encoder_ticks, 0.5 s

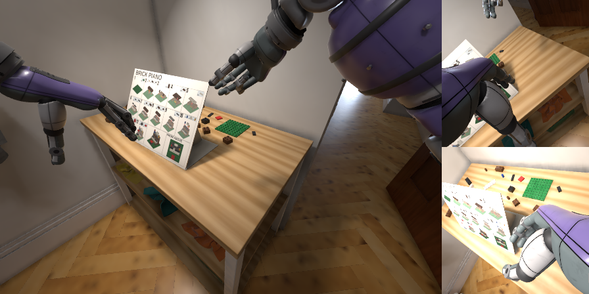R joints 127 25 -54 89 -98 84 -78, 587 38 304, -14 81 -56, 86 -18 -48, 39, tips 15 20 124, 24 74 125, 6 74 125, -10 40 66. L joints 108 73 -37 118 102 -87 1, 453 252 225, 0 0 -100, -71 71 0, 96, tips 15 12 123, 21 -106 124, 4 -106 125, -13 -107 122. Torso joints 259. Base. Head 4 35. Camera 217 6 398, 82 6 -57, 7 -100 0
3488,2336,1435,3061,937,3005,1161,39,15,20,124,24,74,125,6,74,125,-10,40,66,3281,2879,1624,3386,3212,1063,2056,96,15,12,123,21,-106,124,4,-106,125,-13,-107,122,259,0,0,2048,2095,2446

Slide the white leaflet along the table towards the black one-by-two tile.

3487,2336,1434,3061,936,3005,1160,40,15,19,124,24,74,125,6,74,125,-10,40,66,3281,2879,1623,3384,3211,1063,2054,96,15,12,123,21,-106,124,4,-106,125,-12,-107,122,259,21,31,2016,2095,2446
